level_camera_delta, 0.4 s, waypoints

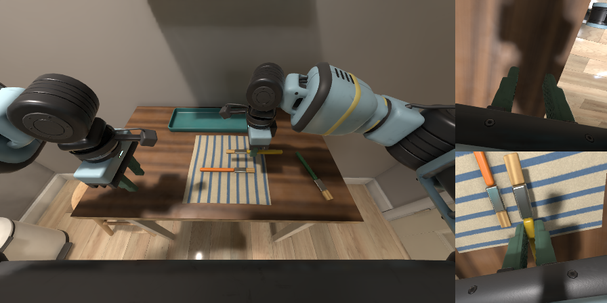R 78 371 286, 1 100 1, 1 -1 100, 11. L -227 338 170, 0 100 0, -1 0 -100, 32. Base. Head 0 53. Camera 428, 0 80 60, 100 0 0

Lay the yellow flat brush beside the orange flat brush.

R430520435499498500489 L501501500 B500500500 E500499
